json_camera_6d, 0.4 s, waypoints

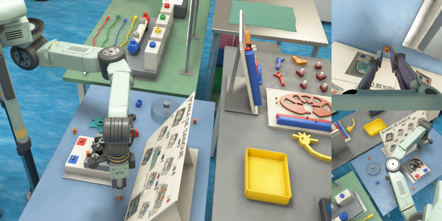R -142 235 1111, -6 75 66, -19 -66 73, 21. Base. Camera 975, 6 -75 -66
{"arm": {"position": [-0.142, 0.235, 1.111], "rotation": [-0.981, 0.082, -0.178, -0.187, -0.657, 0.731], "gripper": 0.021}, "base": [0.000, 0.000, 0.000]}

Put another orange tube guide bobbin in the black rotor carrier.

{"arm": {"position": [-0.144, 0.254, 1.128], "rotation": [-0.981, 0.085, -0.176, -0.188, -0.654, 0.732], "gripper": 0.021}, "base": [0.000, 0.000, 0.000]}
